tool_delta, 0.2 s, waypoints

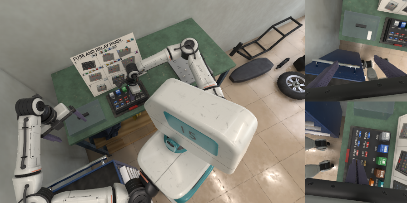R -182 905 468, -17 98 -9, -45 0 89, 4. L -420 706 205, 0 100 0, 70 0 71, 128. Base. Camera 1822, -5 90 43, 100 5 0

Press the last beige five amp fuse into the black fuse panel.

R499500500499499500496 L500500500 B500500500
